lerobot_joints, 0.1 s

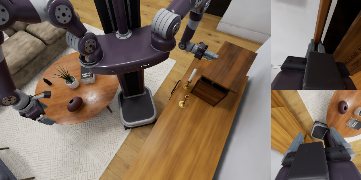R joints 51 12 37 101 1 30 9, 292 -439 378, 0 -1 -100, -87 -49 1, 94. L joints 124 71 40 81 -85 -92 -101, 95 564 268, 77 64 0, 1 -1 -100, 14. Torso joints 817. Camera 586 0 974, -48 2 -88, 19 98 -9
{"right_j1.pos": 50.7, "right_j2.pos": 12.0, "right_j3.pos": 36.8, "right_j4.pos": 100.9, "right_j5.pos": 1.2, "right_j6.pos": 30.0, "right_j7.pos": 9.1, "right_grip.pos": 100, "left_j1.pos": 124.0, "left_j2.pos": 70.7, "left_j3.pos": 39.8, "left_j4.pos": 81.1, "left_j5.pos": -84.8, "left_j6.pos": -92.0, "left_j7.pos": -100.9, "left_grip.pos": 15, "t1.pos": 816.8}

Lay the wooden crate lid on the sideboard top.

{"right_j1.pos": 50.7, "right_j2.pos": 12.0, "right_j3.pos": 36.8, "right_j4.pos": 100.8, "right_j5.pos": 1.3, "right_j6.pos": 30.0, "right_j7.pos": 9.0, "right_grip.pos": 100, "left_j1.pos": 118.2, "left_j2.pos": 66.2, "left_j3.pos": 42.8, "left_j4.pos": 86.2, "left_j5.pos": -79.0, "left_j6.pos": -94.9, "left_j7.pos": -104.0, "left_grip.pos": 0, "t1.pos": 816.9}
